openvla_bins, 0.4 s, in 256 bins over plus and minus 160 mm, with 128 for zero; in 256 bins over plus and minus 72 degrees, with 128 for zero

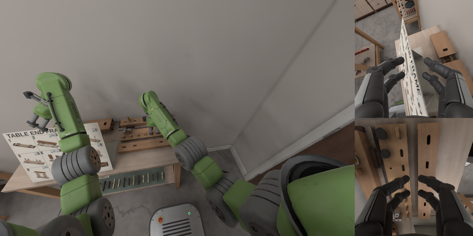R -144 79 754, -4 65 76, 15 75 -64, 17, tips 19 -16 147, 18 16 146, -18 16 147, -18 -16 147. L -606 24 552, -65 59 49, 10 -57 82, 40, tips 19 28 146, 18 -28 146, -18 -27 146, -18 27 146. Base. Camera 1591, 0 -66 -75

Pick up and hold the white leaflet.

128 128 128 128 128 128 34 128 128 128 128 128 128 128 128 128 128 128 128 126 136 134 128 127 128 81 128 128 128 128 128 128 128 128 128 128 128 128 128 128 128
